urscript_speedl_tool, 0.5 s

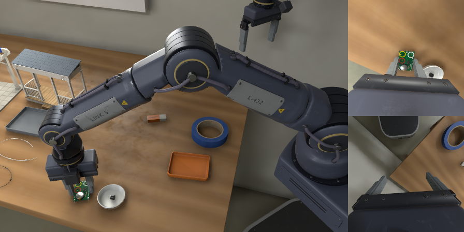R 258 472 886, 0 100 0, -86 0 -52, 110. L -247 663 470, 0 100 0, 99 0 16, 39. Camera 676, -1 66 75, 100 1 0

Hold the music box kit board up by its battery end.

speedl(in_tool([0.000, 0.000, 0.000, 0.00, 0.00, 0.00]), a=5) # right
rq_move(0) # right
speedl(in_tool([0.001, 0.001, -0.028, -0.01, 0.00, -0.07]), a=5) # left
rq_move(188) # left
